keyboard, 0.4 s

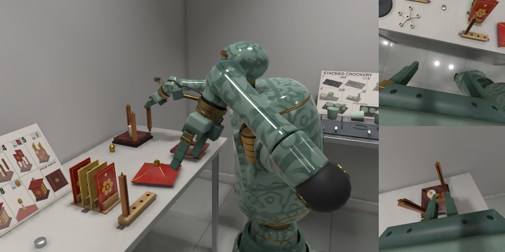R -237 452 1615, -71 61 35, 44 0 90, 17. L -15 321 675, -43 90 4, 40 15 90, 110. Base. Camera 649, -1 33 94, 100 2 0

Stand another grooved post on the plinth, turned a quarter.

R> a17 f8 w8 x17
